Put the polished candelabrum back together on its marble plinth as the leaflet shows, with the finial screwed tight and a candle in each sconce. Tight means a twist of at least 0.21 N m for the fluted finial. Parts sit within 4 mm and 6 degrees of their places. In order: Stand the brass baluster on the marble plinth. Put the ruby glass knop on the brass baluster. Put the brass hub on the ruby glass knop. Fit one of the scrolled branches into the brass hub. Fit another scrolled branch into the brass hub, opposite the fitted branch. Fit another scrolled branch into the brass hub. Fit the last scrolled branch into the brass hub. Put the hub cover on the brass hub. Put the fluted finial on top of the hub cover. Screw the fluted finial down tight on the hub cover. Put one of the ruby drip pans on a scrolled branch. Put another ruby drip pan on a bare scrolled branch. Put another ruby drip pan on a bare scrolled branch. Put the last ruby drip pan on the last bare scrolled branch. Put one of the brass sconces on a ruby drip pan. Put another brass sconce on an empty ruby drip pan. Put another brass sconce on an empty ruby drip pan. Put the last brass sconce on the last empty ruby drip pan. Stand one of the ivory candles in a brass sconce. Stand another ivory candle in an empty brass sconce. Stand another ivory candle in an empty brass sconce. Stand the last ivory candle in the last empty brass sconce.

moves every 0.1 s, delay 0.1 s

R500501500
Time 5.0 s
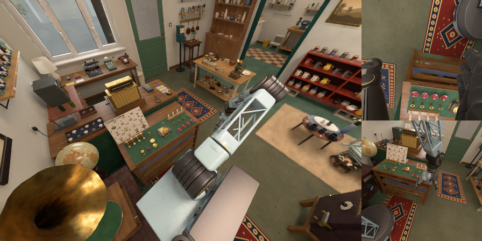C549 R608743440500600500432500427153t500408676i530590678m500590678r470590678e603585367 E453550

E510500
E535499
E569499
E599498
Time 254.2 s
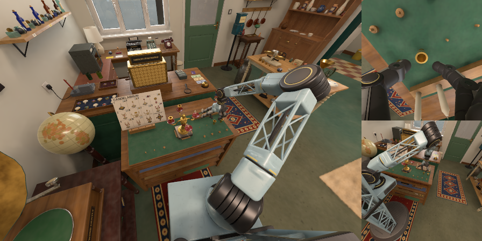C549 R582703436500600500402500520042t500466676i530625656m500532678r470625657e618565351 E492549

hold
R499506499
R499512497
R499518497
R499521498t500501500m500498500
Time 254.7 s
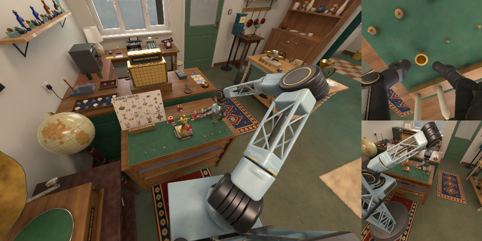C549 R581706435500600500402500520042t500466676i530625657m500532678r470625657e618567352 E492549

R500520499t500502500i500499501m500497500r500500501
R501515500t500507499i500495504m500490498r500495504
R500508500t500500501i500499500m500499500r500499500
Rt500500501i500501499r500501498
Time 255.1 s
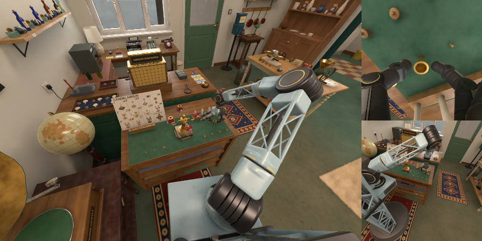C549 R581713435500600500402500520033t500470675i530622659m500526677r470621660e618570354 E492549

R500501499500500499500t500498500r500505496
Rt500502500m500499501r500506495
Rt500506500m500494500
Rt500509500m500491500
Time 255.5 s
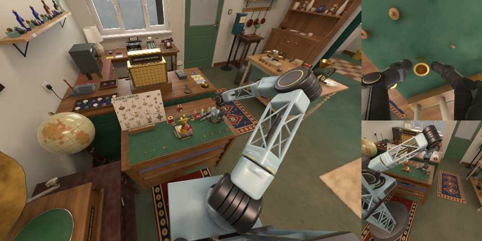C549 R582713434500600500402500520035t500469676i530625657m500528678r470623659e617570355 E492549

Rt500505500m500494500
Rt500506500m500495500
Rt500503499m500495498
Rt500508497i500494505m500487495r500497503
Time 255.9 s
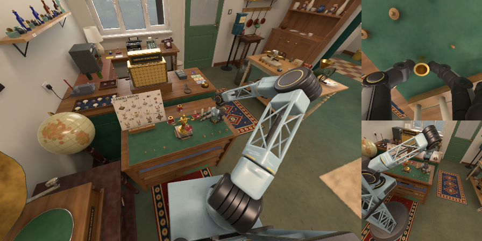C549 R581713434500600500402500520024t500475676i530624657m500522679r470625657e617570355 E492549

Rt500513495i500493506m500479491r500493506
R500500500t500514494i500492506m500478491r500491508
R500496500t500514495i500492506r500492506e504498495
R500490500i500492506r500492506e503494493
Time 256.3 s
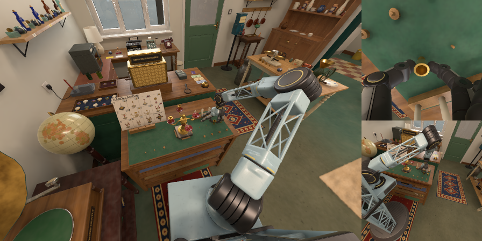C549 R581713434500600500402500520021t500477675i530617663m500521678r470618663e618570354 E492549

R500483500i500492505m500478491r500494504
R499478501i500492505r500498501
R500481500i500492505
R501487500i500492505r500503498
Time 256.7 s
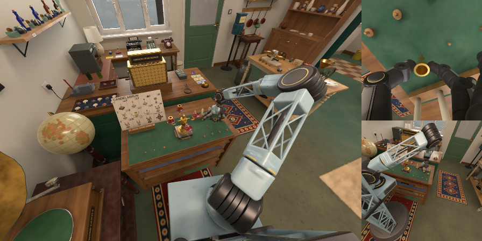C549 R581705435500600500402500520021t500477675i530607670m500521678r470605672e618565351 E492549

R500494500i500492504
Ri500493504r500504497
Ri500494503
hold
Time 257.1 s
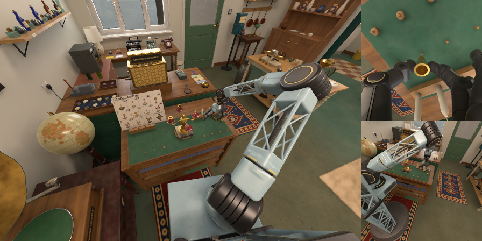C549 R582702435500600500402500520021t500477675i530598675m500521678r470604673e617564350 E492549

R499500500
R499494498
R499486495
R498473491
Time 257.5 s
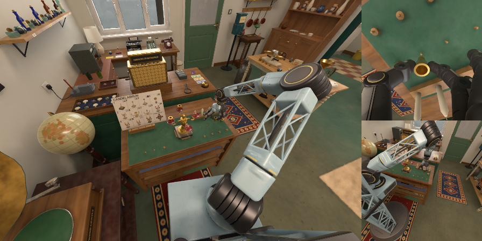C549 R581701434500600500402500520021t500477675i530595676m500521678r470602674e617561349 E492549

R497463488e500474477
R497454485e499470472
R495451482e496467469
R490450480499499501500
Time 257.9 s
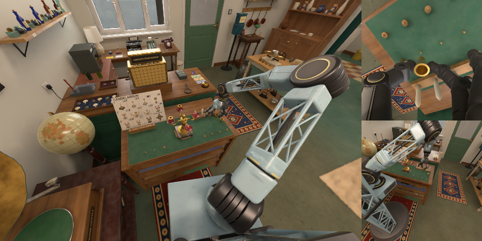C549 R580684429501600501402500520021t500477675i530595676m500521678r470602674e616549338 E492549

R483453478499498501500
R475459476499497500500
R467466474500497500500
R460475472500496501500e483475479
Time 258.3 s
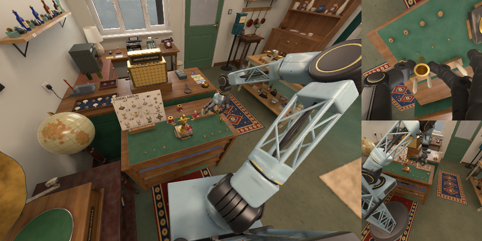C549 R571665419500600501401500517021t500477675i530595676m500521678r470602674e609535326 E492549

R457483471499495501500e484480484
R454491472499494501500e482484490
R450495473499494501500e481486493
R450497473499494500500e481488496
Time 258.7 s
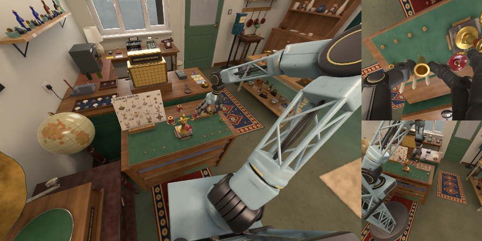C549 R553658407500600501400499510021t500477675i530595676m500521678r470602674e601528321 E492549

R451498473500494501500
R451500473500494501500
R452501473500494501500
R455503476500494501500e483494503
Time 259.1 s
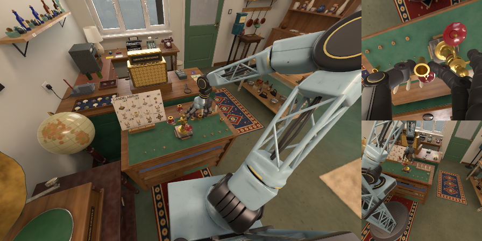C549 R532657396500600501400500501021t500477675i530595676m500521678r470602674e592523321 E492549

R461505479499495501500e487497505
R474508486499497501500e491500506
R485510492e495501505
R494507497500499501500
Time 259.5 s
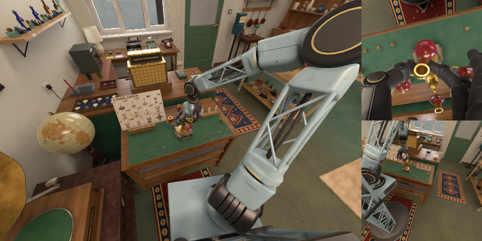C549 R518659388499600501400499495021t500477675i530595676m500521678r470602674e587523324 E492549

hold
hold
hold
R500503498
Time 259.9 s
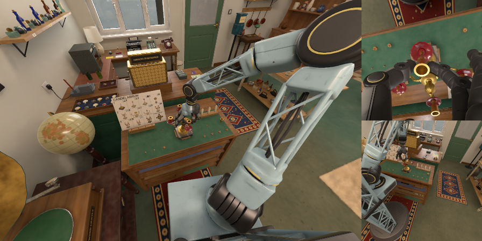C549 R517660388498600501400498494021t500477675i530595676m500521678r470602674e587523325 E492549

R500504496
R500504495
R500504496
R500505497
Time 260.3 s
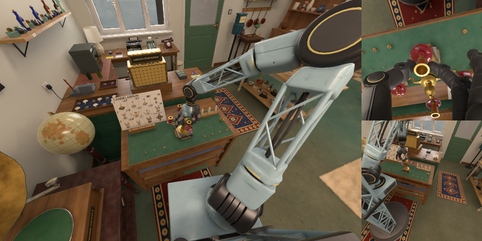C549 R517661386498600501400498494021t500477675i530595676m500521678r470602674e587523324 E492549

R499505498
R499505499
R500506500
R500507500
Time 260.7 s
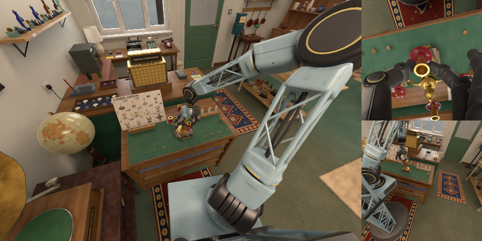C549 R517663385498600501400498494021t500477675i530595676m500521678r470602674e586523325 E492549

R500507500
R500506500
R500506500
R499506499
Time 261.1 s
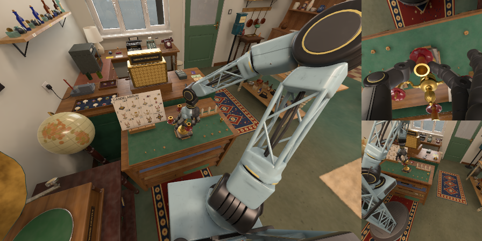C549 R517665385498600501400498494021t500477675i530595676m500521678r470602674e586524327 E492549

R499506499
hold
hold
hold
